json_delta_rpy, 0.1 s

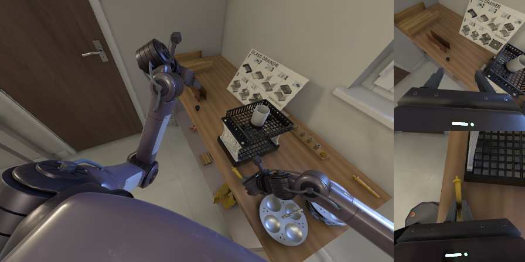R 435 -41 31, 25 43 -87, 87 -50 1, 11. L 557 287 348, 70 -6 -71, -8 -100 0, 76. Base. Head 27 50. Camera 124 34 666, 57 28 -77, 45 -89 0

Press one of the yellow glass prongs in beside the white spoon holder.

{"right": {"position": {"x": 0.2, "y": 0.5, "z": 15.8}, "rotation": {"roll": 0.4, "pitch": -0.6, "yaw": 0.0}, "grip": 0.00}}
